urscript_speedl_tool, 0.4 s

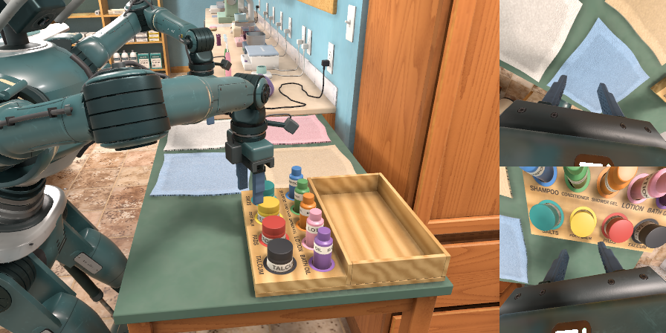R -8 414 711, -1 100 2, 47 2 -88, 56. L -134 385 1081, 0 100 -1, 50 -1 -87, 58. Base. Camera 522, -1 45 89, 100 2 0

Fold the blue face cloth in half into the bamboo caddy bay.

speedl(in_tool([-0.009, -0.073, 0.006, 0.02, 0.00, -0.38]), a=5) # right
rq_move(126) # right
speedl(in_tool([0.001, -0.009, 0.016, -0.02, 0.00, 0.66]), a=5) # left
rq_move(119) # left
set_base([0.000, 0.000, 0.000])
